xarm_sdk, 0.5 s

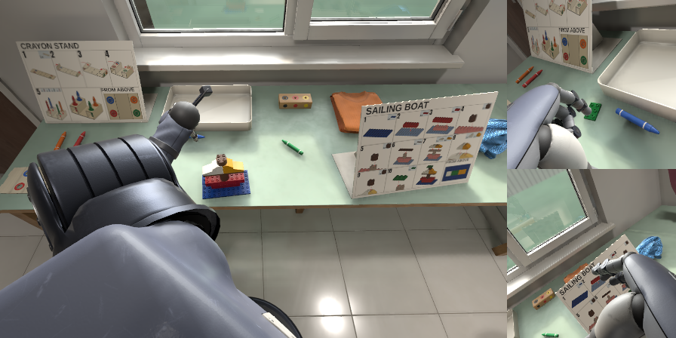R 500 -46 1235, 4 85 -53, 100 -2 3, 96, tips 15 -12 123, 21 106 124, 4 106 125, -13 107 122, -28 104 102. L 296 628 880, 23 15 -96, 26 -96 -8, 53, tips 15 0 125, 15 -92 126, 6 -44 74, -10 -40 66, -21 -39 59. Base. Head 49 54. Camera 98 54 1454, 38 44 -81, 75 -66 0
right.set_servo_cartesian([500.3, -46.2, 1235.3, 176.2, -58.1, 91.8])
right.set_gripper_position(850)
right.move_thumb(14.9, -12.0, 123.1)
right.move_index(21.1, 105.6, 124.2)
right.move_middle(3.9, 106.3, 125.3)
right.move_ring(-12.5, 106.7, 121.6)
right.move_little(-28.1, 104.4, 102.2)
left.set_servo_cartesian([296.3, 628.2, 880.1, -175.1, -15.3, 13.8])
left.set_gripper_position(472)
left.move_thumb(15.1, 0.2, 124.6)
left.move_index(15.3, -92.5, 125.6)
left.move_middle(5.9, -43.6, 74.5)
left.move_ring(-9.8, -40.2, 65.7)
left.move_little(-21.0, -39.4, 59.3)
base.move(0.0, 0.0, 0.0)
head.move(48.7, 54.5)

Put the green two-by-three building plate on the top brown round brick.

right.set_servo_cartesian([500.5, -45.9, 1235.5, 176.3, -58.1, 91.8])
left.set_servo_cartesian([277.2, 704.6, 839.7, -178.3, -7.2, 44.7])
left.set_gripper_position(281)
left.move_thumb(15.2, -17.7, 123.2)
left.move_index(15.4, -76.1, 122.0)
left.move_middle(5.9, -43.6, 72.5)
left.move_ring(-9.8, -40.2, 64.7)
left.move_little(-21.0, -39.4, 58.3)
base.move(0.0, 0.1, 0.0)
